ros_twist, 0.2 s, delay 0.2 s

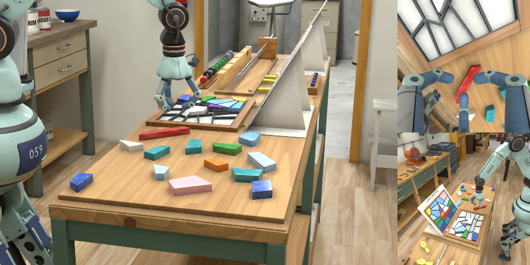R 394 184 78, -1 3 -100, 58 -81 -3, 40, tips 0 -28 133, 24 14 132, -24 14 132. Base. Camera 855 -1368 519, -23 93 -30, 97 25 0

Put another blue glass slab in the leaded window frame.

twist: {linear: {x: 0.051, y: -0.274, z: -0.015}, angular: {x: -0.04, y: 0.00, z: -0.46}}
gripper: {position: 0.040}
thumb: {thumb_x: 0.000, thumb_y: 0.000, thumb_z: 0.000}
index: {index_x: 0.000, index_y: 0.000, index_z: 0.000}
middle: {middle_x: 0.000, middle_y: 0.000, middle_z: 0.000}
cmd_vel: {linear: {x: 0.000, y: 0.000}, angular: {z: 0.00}}
